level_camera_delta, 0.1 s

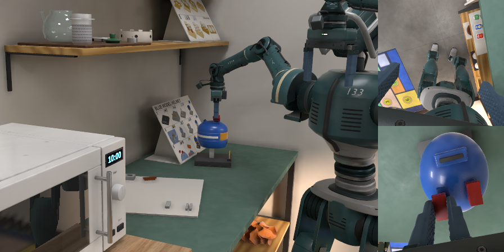R 134 385 2033, 1 100 -1, 12 1 99, 17. L 341 111 1099, 0 100 0, -60 0 80, 110. Base. Camera 619, 0 21 98, 100 -2 0

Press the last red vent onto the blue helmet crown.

R500509504501500500483 L500500499
